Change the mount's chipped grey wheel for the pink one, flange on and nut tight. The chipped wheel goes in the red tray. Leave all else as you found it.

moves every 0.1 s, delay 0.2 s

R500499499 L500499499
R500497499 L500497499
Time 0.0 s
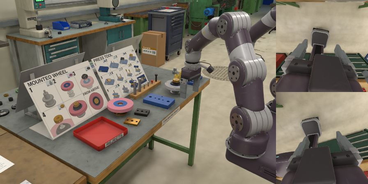C524 R636627555501600500570500572094e657529504 L563628522500600500569499572094e582537464

R500492499e500493500 L500492499e500493500
R500485498e500485500 L500485499e500485500
R500478498e500479500 L501479499e500479500
R501474499e501478498 L501474498e501477498
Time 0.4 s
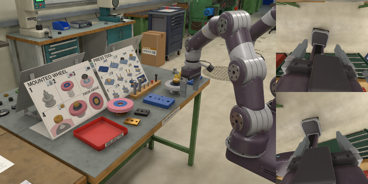C524 R636624555501600500570500572094e657526503 L562624522501600500569499572094e582534464

R501473499e501478498 L500473498e501477498
R500476499e500478499 L500476499e500478499
R500479499e500479500 L500479499e500479500
R500478499e500479500 L500478499e500479500
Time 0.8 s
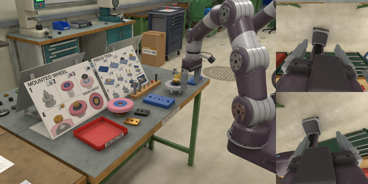C524 R636614555501600500570500572094e657517503 L563614522500600500569499572094e582525464

R500477499e500478499 L500477499e500478500
R500476499e500477500 L500476499e500477500
R500476498e500476500 L501477499e500477500
R500478498e500477500 L501478499e500478500
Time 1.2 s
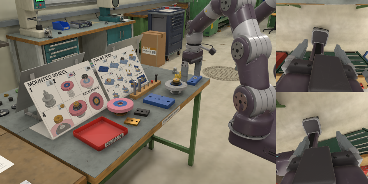C524 R636604555501600500570500572094e657507503 L563605522501600500569499572094e582516464

R500479499e500478501 L500478498e500479500
R500479499e499478501 L500479498e500478500
R500484499e499479503 L500484499e499480502
R500491499e499488503 L500492499
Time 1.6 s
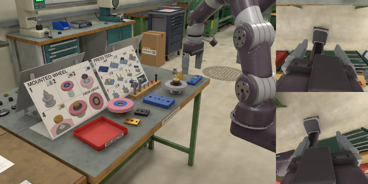C524 R636596555501600500570500572094e657500503 L563597522501600500569499572094e582509464

hold
hold
hold
hold
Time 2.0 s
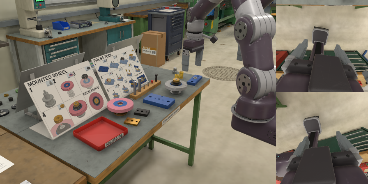C524 R636594555501600500570500572094e657495504 L563594522501600500569499572094e582504465

R501499498
B501497501
B505491505
B510483510
B514474514
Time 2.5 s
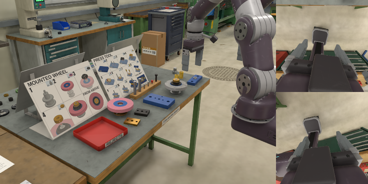C524 R635593556501600500569499572094e657495505 L562594523501600501569499572094e583504466

B518466517
B523458522
B527452525
B529448528
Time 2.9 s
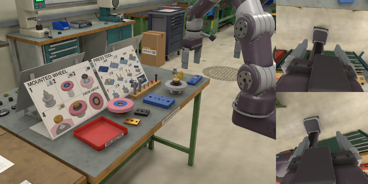C524 R634593570501600500566499575094e658495521 L563594534501600501565499576094e586504478

B532444530
B534439533
B535437534
B535437534
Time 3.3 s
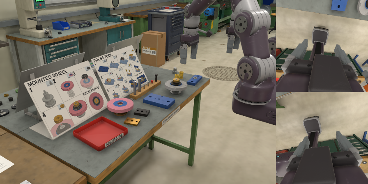C524 R630593595501600500559499581094e659495548 L563594553500600501559499581094e590504499

B535438533
B535439532
B533442531
B530446529
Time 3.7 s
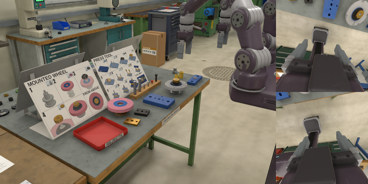C524 R625594621501600500552500586094e657495571 L561594572500600500551500586094e592504517

B527451526
B524457523
B520463520
B516471515
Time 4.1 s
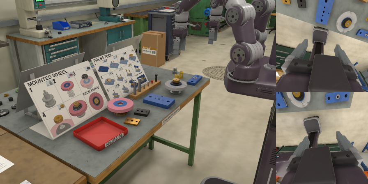C524 R616594645501600500544500590094e652495603 L557594592500600500544500590094e593504542

B511480511
B507488507
hold
hold
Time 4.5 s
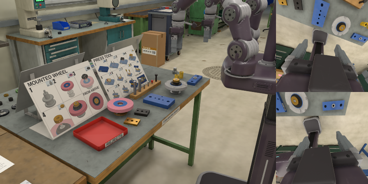C524 R612594655501600500541500591094e650495613 L554594599500600500540500592094e593504551

hold
hold
hold
hold
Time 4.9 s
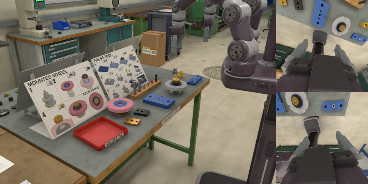C524 R612593654501600500541500591094e650495613 L555594598500600501540499592094e593504551

hold
hold
R496504496500501501500 L500506500502500499500
R490510494500503501500 L499514503504501498500
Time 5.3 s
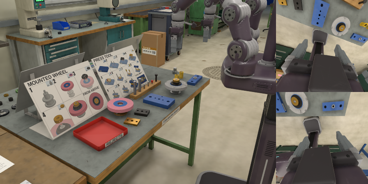C524 R612594655501600500541500591094e650495614 L554594599500600500540499592094e593504551

R480520492500506501500 L498527507508502497500
R472529489500509500468 L497537510511502495460
R466535486500510500500 L496546512513502493460
R464536485500511500500 L496548513515503493460
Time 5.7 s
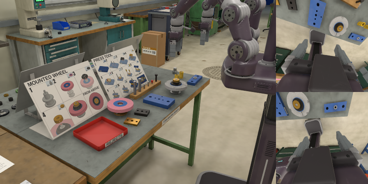C524 R606600652500600500546500589094e646496616 L554602601504600508542491590091e590506553

R463537484500511501500 L496549513516503493460
R464537484500511502500 L496548513516503493464
R465537484500511502500 L497548513516502493500
R464537484500511501500 L499547513516502492500
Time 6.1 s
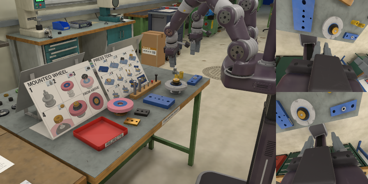C524 R591615646501600500559499581062e630502623 L552622607515595527543469585000e579515558

R464537484500511501500e456528505 L502542515517502491500
R464538485500511501500e457529501 L504537517518501491500
R466535486500510502500e462530500 L507528518518500491500
R470532486500510502500 L510522517517500491500
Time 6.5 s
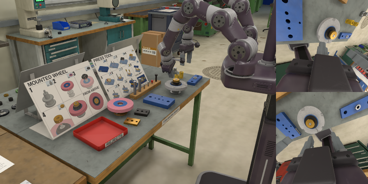C524 R576631640501600500571499570062e611513626 L551641614527584547541446574000e567532562

R477524489500508502500 L510514514514500493500
R485515493500505501500 L507508509510499496500
R493506497 L504503504506499498500
R498501499
